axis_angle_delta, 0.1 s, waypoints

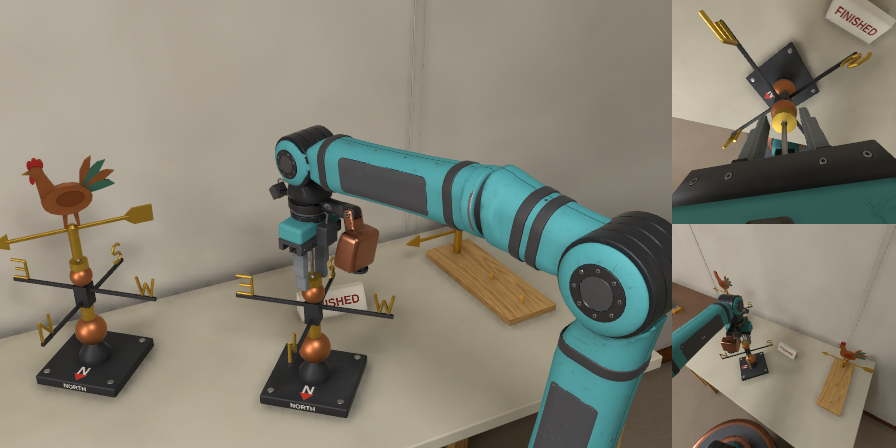R 529 1 231, 0 0 -100, 20 -98 0, 42. Camera -389 770 992, 65 -59 -48, -67 -74 -1

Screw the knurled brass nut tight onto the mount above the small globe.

position: -0.1 0.0 0.0; rotation: 0.01 0.00 1.00 35.1
